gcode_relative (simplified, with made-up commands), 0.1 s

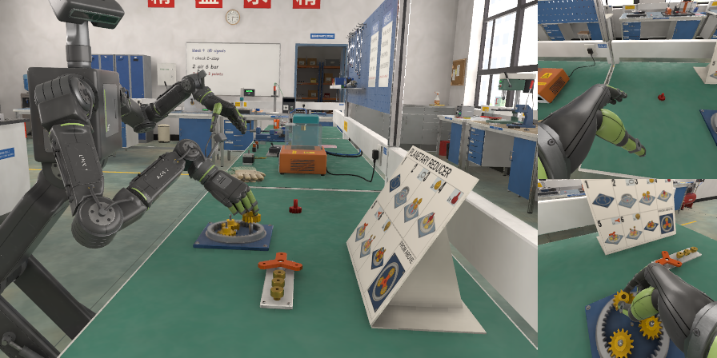R 484 -182 80, 48 36 -80, 60 -80 0, 8, tips 15 30 124, 15 62 125, 7 44 64, -10 42 57, -21 41 52. L 438 273 253, 12 -53 -84, -98 -22 -1, 96, tips 15 12 123, 21 -106 124, 4 -106 125, -13 -107 122, -28 -104 102. Base. Camera 399 -1332 399, 11 97 -20, 99 -11 2

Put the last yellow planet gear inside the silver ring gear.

T1 G91 G1 X0.0 Y-0.2 Z-4.9 A0.0 B0.0 C0.0 S0.0
